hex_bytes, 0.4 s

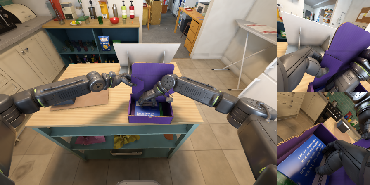R 50 512 374, 0 100 0, -100 0 0, 48, tips 12 10 105, 18 70 105, 3 71 105, -11 70 102, -23 72 92. L -19 393 430, 84 53 -10, -12 0 -99, 5, tips 13 -30 104, 18 -48 105, 3 -48 106, -10 -49 102, -23 -45 92. Base. Head 0 47. Camera 1414, 0 73 68, 100 0 0

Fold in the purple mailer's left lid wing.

80080080080080080060F8008008008008008008017F2800800800800800800800800800800800800800FB67FA85881F8057E780C800800800800800800800800800800800800800800
